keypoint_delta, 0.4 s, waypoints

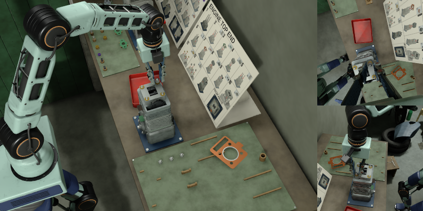R -86 1212 1027, 1 100 0, 95 -1 31, 21. Base. Camera 1469, -5 80 60, 100 7 0

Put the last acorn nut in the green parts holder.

R499500501508500537495500461
